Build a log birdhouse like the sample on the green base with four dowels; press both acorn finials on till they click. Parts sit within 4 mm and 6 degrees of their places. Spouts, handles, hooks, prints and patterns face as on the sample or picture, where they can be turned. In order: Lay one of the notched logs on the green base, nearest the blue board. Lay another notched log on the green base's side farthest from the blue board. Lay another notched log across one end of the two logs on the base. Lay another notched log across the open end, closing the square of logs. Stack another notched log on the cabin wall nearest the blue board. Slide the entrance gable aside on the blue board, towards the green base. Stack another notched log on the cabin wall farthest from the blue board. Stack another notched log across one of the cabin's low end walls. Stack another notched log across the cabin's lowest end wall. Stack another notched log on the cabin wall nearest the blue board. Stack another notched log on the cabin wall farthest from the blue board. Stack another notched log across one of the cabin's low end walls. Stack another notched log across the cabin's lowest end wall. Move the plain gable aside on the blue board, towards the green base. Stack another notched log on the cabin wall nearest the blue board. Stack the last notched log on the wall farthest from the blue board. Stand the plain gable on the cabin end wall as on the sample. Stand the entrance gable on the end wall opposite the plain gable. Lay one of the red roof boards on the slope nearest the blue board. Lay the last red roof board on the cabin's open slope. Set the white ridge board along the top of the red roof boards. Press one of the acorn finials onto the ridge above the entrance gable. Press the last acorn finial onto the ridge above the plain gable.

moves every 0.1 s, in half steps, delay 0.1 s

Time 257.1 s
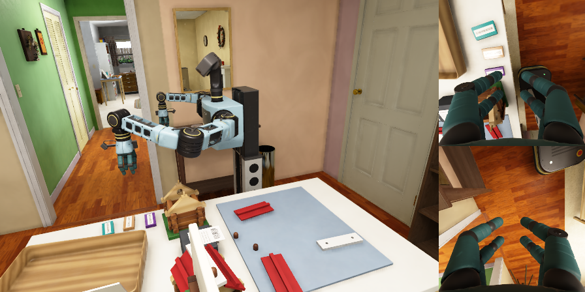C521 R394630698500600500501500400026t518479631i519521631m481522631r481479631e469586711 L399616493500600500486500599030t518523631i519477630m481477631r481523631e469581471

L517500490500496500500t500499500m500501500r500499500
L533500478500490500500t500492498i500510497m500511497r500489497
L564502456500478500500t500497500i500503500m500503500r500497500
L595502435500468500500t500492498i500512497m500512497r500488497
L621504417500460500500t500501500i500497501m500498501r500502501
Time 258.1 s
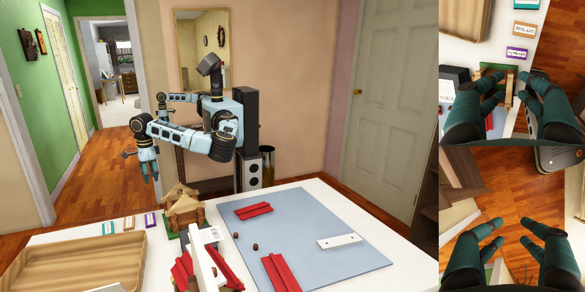C521 R394630698500600500501500400026t518479631i519521631m481522631r481479631e469586711 L431617471499600500451500587023t518519631i519480631m481481631r481519630e507583460

L646504401501452498500
L648504402501452498500
L648506402501450498500e626500541
L648508402500450500500
L645512403500452500500
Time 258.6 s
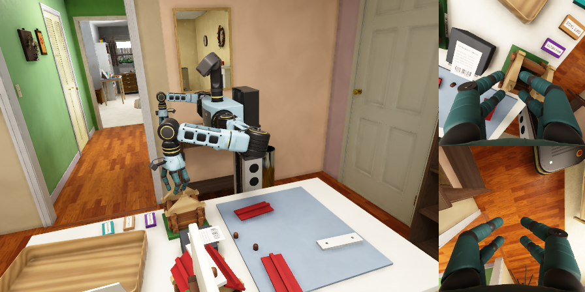C521 R394630698500600500501500400026t518479631i519521631m481522631r481479631e469586711 L460618451500600500425499566023t518519631i519480631m481481631r481519631e535582467

L645514403500452500500
L648516402499452498500
L648516402499452498500e560504544
L648516402499452498500
L645520403498452499500
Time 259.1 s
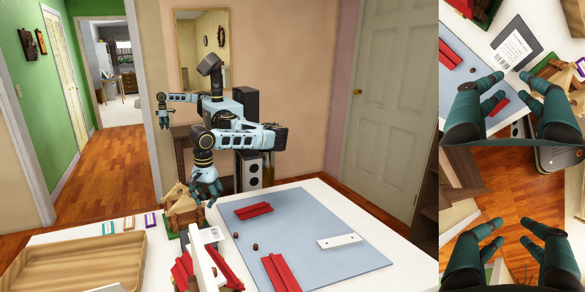C521 R394630698500600500501500400026t518479631i519521631m481522631r481479631e469585711 L488621432499600501408499538023t518519631i519480631m481481631r481519631e549582476

L643530403498452499500
L640544406499452498500
L635564411499456498500e505510504
L625584416499458498500
L615600422498462499500
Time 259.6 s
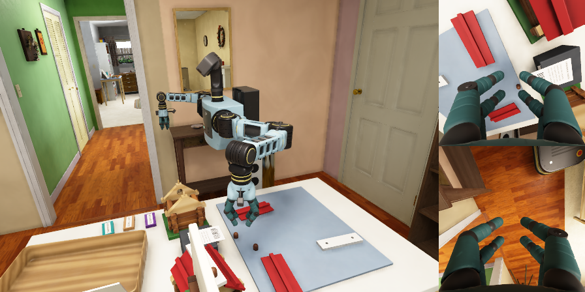C521 R394630698500600500501500400026t518479631i519521631m481522631r481479631e469585711 L515629413499600501400499507023t518519631i519480631m481481631r481519631e552583478

L605606430497466497500
L591598440497470497500
L579584449497474497500
L558562462496482499500
L540542474496488499500
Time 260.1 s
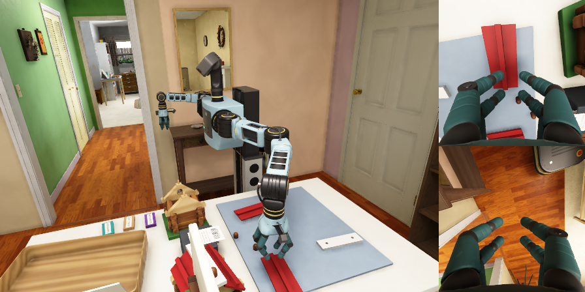C521 R394630698500600500501500400026t518479631i519521631m481522631r481479631e469585711 L534649400499600501401499485023t518519631i519480631m481481631r481519631e547586474

L523522486
L510510493499496498500
hold
hold
hold
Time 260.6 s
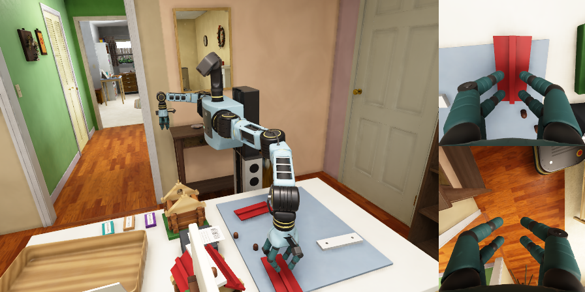C521 R394630698500600500501500400026t518479631i519521631m481522631r481479631e469585711 L538653397500600500402500480023t518519631i519480631m481481631r481519631e544587472

hold
hold
hold
L499500502
hold
hold
L499498502
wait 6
L499512502
L501526502
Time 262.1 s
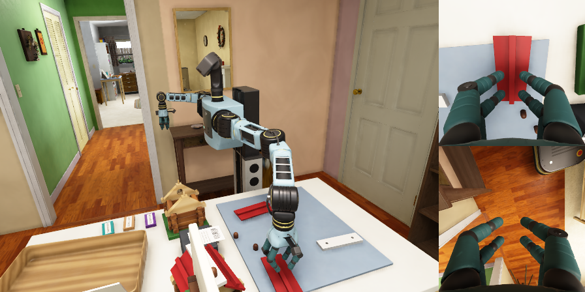C521 R394630698500600500501500400026t518479631i519521631m481522631r481479631e469585711 L538653397500600500402500480023t518519631i519480631m481481631r481519631e545587473

L502536501
L502540501e494520498
L500536500498500499500e497520497
L500530500e498512501
L500518500e498506499
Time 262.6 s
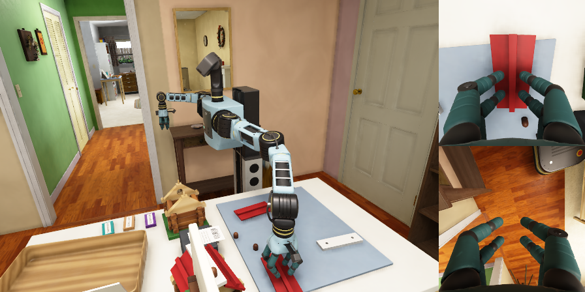C521 R394630698500600500501500400026t518479631i519521631m481522631r481479631e469586711 L538660397500600500402500480023t518519631i519480631m481481631r481519631e544590472

hold
L499504502
hold
hold
hold
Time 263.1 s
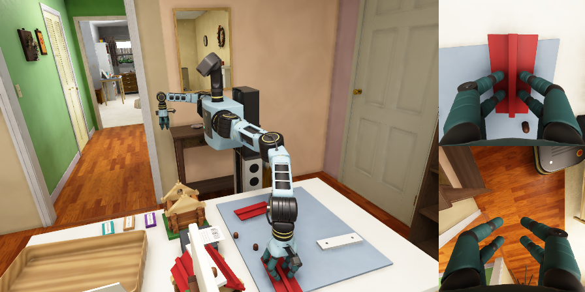C521 R394630698500600500501500400026t518479631i519521631m481522631r481479631e469586711 L538662398500600499402500480023t518519631i519480631m481481631r481519631e544590472

Lt500495500i500506500m500504500r500496500
hold
Lt500495500m500504500
Lt500495500i500506500m500504501r500496501
Lt500495500i500506500m500504501r500496501
Lt500499500i500506500m500505500r500496500
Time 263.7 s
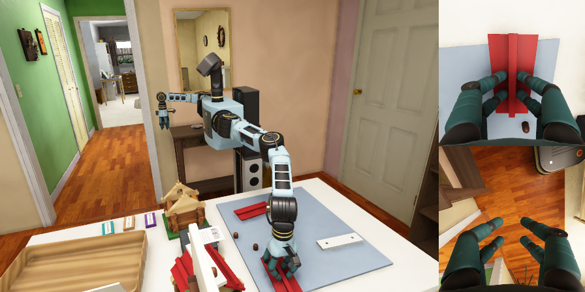C521 R394630698500600500501500400026t518479631i519521631m481522631r481479631e469586711 L538661398500600499402500480012t518514631i519486631m481486631r481515631e544590472

Li500501500m500506500r500494500
Lt500492497i500511496m500510496r500490496
Lt500479489i500528483m500527484r500472484
Lt500469481i500542468m500541469r500458468
Lt500468478i500544462m500543463r500456463
Lt500469479i500543463m500543464r500457464
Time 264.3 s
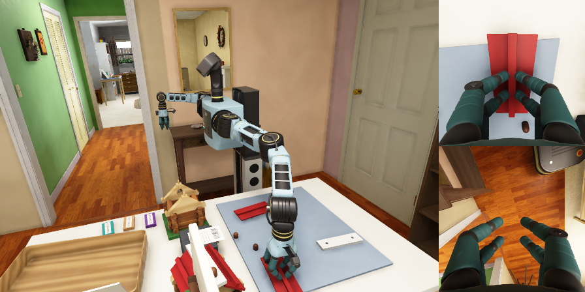C521 R394630698500600500501500400026t518479631i519521631m481522631r481479631e469586711 L538662398500600500402500480006t518511630i519489631m481489631r481511631e544590472

hold
Lt500469480
L502494501
L502478501
L495450503
L485414510
L465388521
